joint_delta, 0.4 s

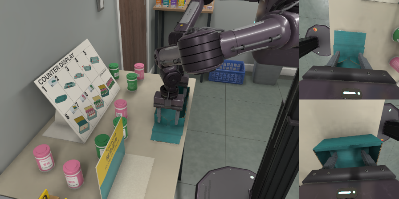R joints 83 26 -120 96 -48 -6 68, 420 -62 15, 0 17 -99, -100 0 0, 76. L joints 87 41 -115 105 -63 -10 64, 415 170 60, 1 0 -100, 100 1 1, 59. Torso joints 843. Base. Camera 295 966 712, 20 -80 -57, -97 -24 0

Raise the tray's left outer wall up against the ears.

R488496495487511499492501 L503625487523530457461530 T499 B500500500
